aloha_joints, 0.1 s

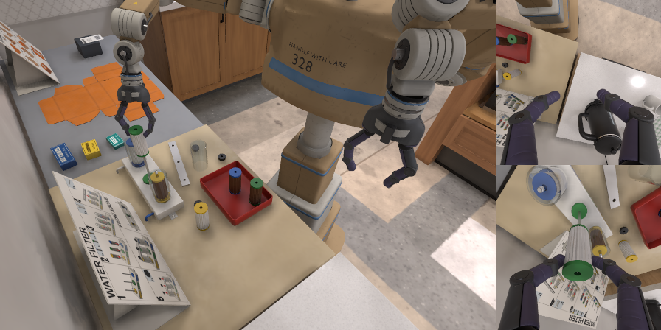R joints 112 65 -122 97 -56 7 2, 444 -424 252, 30 18 -94, -51 86 0, 35, tips 0 -26 146, 0 25 146. L joints 138 19 -120 86 -84 45 56, 405 237 463, 0 0 -100, -1 100 0, 54, tips 0 35 146, 0 -35 147. Torso joints 631. Base. Camera 871 255 888, -58 -37 -72, -56 82 4
[2.408, 0.340, -2.101, 1.494, -1.470, 0.783, 0.983, 0.43, 0.000, 0.035, 0.146, 0.000, -0.035, 0.147, 1.952, 1.141, -2.135, 1.691, -0.977, 0.120, 0.030, 0.27, 0.000, -0.026, 0.146, 0.000, 0.025, 0.146, 0.631, 0.000, 0.000, 0.000]

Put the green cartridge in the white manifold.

[2.407, 0.340, -2.101, 1.494, -1.470, 0.783, 0.983, 0.43, 0.000, 0.035, 0.146, 0.000, -0.035, 0.147, 1.931, 1.139, -2.136, 1.684, -0.957, 0.113, 0.025, 0.16, 0.000, -0.005, 0.138, 0.000, -0.007, 0.133, 0.631, 0.000, 0.000, 0.000]
